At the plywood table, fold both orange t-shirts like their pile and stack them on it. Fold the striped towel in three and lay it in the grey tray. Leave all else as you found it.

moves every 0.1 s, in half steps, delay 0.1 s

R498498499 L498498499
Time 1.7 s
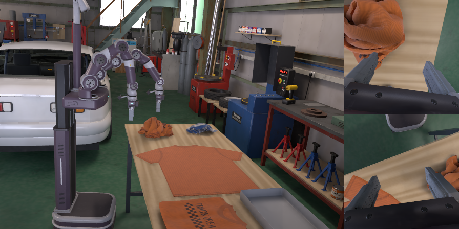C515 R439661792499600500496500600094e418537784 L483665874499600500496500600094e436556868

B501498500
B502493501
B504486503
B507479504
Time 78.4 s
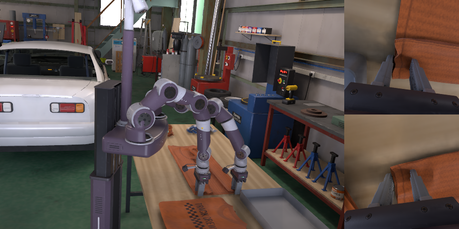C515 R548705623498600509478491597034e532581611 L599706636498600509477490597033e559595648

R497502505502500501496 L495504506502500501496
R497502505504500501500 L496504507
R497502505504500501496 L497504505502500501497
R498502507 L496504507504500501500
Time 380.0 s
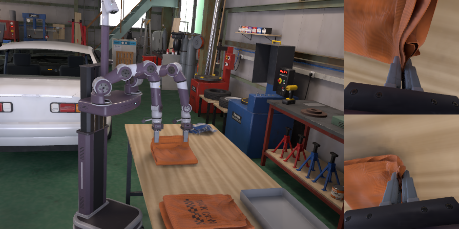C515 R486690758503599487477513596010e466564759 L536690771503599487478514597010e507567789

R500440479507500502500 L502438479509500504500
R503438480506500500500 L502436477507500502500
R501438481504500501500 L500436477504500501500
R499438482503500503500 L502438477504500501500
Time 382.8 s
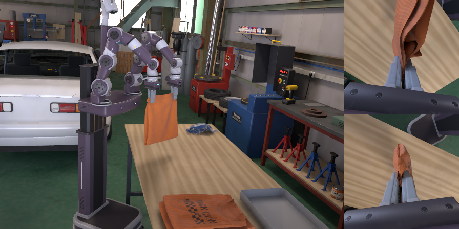C515 R475614728500600501427499568010e418517732 L510614766500600500427500569009e462520801

R486488487500476500500 L453486511501476502500
R486488487500476500500 L453488511500478500500
R488490487498478501500 L453490510500478500500
R488492487498478499500 L455492509501478502500
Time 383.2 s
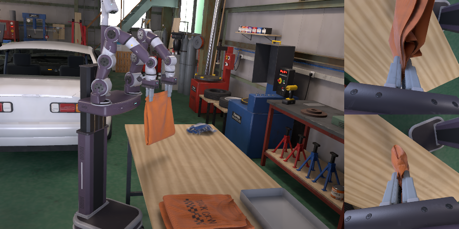C515 R472611725500600501416499554010e415516732 L501611768501600500416500555009e454517806

R491494490499482498500 L463494509501482502500
R493496496500488500500 L473496506500488500500
L486498502500494500500
R498498499
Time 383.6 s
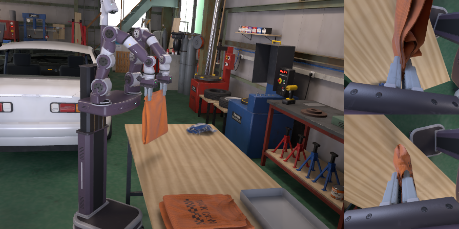C515 R471610723500600500410500544010e413515731 L493610770500600500410500544009e449515809

R500498500500498500500
hold
L498498501500498500500
hold
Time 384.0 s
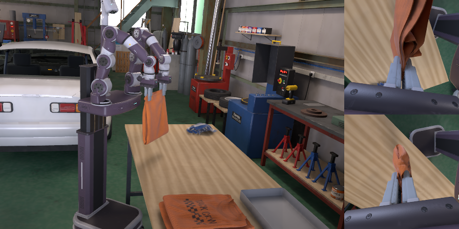C515 R471610723500600500409500542010e413515731 L492610770500600501410500543009e449515809

hold
hold
hold
L499498502
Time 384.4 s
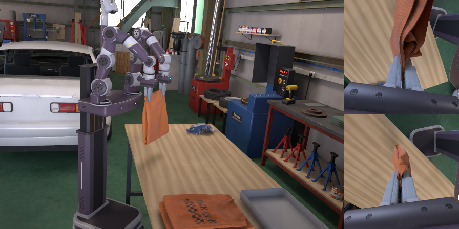C515 R471610723500600500409500542010e413515731 L492610770500600501409500542009e449515809

hold
L499498502
hold
hold
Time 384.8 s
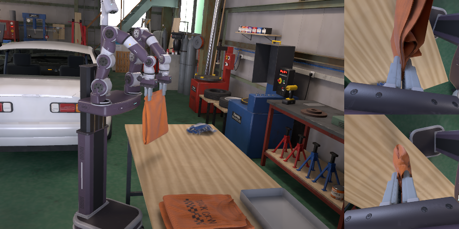C515 R471610723500600500409500542010e413515731 L492610770500600501409500542009e449515809

hold
hold
hold
hold
hold
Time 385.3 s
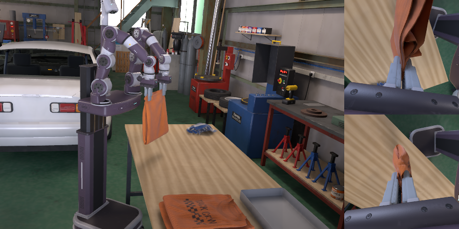C515 R471610723500600500409500542010e413515731 L492610770500600501409500542009e449515809

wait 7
R499496502 L498496501
R499484502e500484500 L498484501e500484500
R498466501e500466500 L499466502e500468500
R498458501e500458500 L499458502e500458500
R496460501e500460500 L498460501e500458500
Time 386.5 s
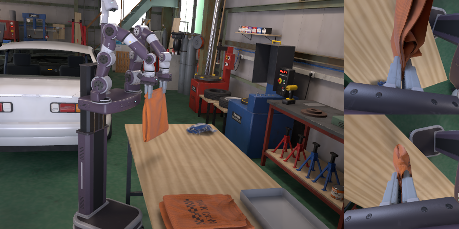C515 R471605723500600500409500542010e413512731 L493605770500600501409500542009e449512809

R498468501e502468499 L498468501e502468499
R498484501e502484499 L498484501e500484500
hold
hold
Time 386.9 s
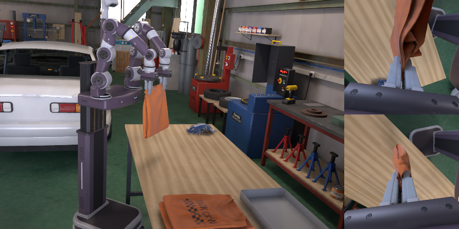C515 R470600723500600500409500542010e413505731 L492600770500600501409500542009e449505809

hold
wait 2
B501498501
B502493503
B503488505
